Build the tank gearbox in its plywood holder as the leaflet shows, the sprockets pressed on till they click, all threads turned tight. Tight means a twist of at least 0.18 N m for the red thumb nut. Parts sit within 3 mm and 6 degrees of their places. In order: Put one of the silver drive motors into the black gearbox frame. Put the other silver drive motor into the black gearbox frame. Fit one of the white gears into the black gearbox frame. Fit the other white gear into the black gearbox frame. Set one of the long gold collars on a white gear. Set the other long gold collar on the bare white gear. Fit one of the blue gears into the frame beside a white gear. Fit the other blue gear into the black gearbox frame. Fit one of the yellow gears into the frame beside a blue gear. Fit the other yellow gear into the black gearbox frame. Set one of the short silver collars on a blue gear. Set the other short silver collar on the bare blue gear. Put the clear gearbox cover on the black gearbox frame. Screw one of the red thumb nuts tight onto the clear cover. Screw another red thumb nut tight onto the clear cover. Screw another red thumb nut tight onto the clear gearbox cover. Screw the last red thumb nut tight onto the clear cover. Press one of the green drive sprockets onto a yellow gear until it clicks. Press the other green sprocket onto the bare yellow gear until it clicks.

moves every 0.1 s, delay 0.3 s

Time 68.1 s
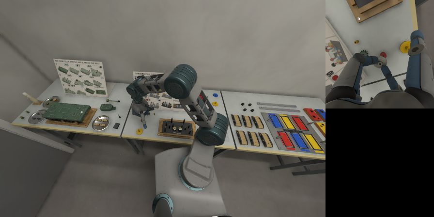C555 R468667353499600500402499479019t500482657i606500652m500519657r396500653e521563322

R554491485500526500500e543485478
R554491484499526500500i498500501r505500502e543487477
R553491484499525499500i497500501e540489476
R550491486499524499500
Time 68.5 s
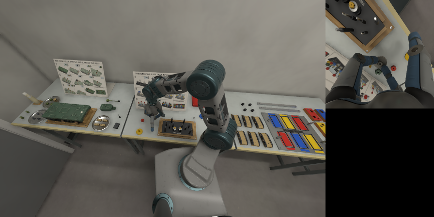C555 R491663347499600501401499516019t500482657i602500654m500519657r399500654e539555314

R545493487499522499500
R536497490499515500500i497500501
R525500493499508500500
R514503496
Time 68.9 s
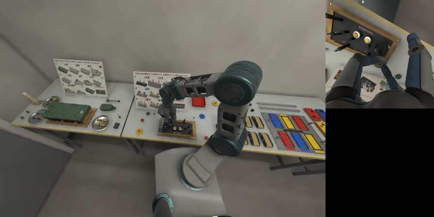C555 R512660341500600500413500549019t500482657i599500655m500519657r403500656e555550304

R507506498500501499500
R503506500
R501505500
hold
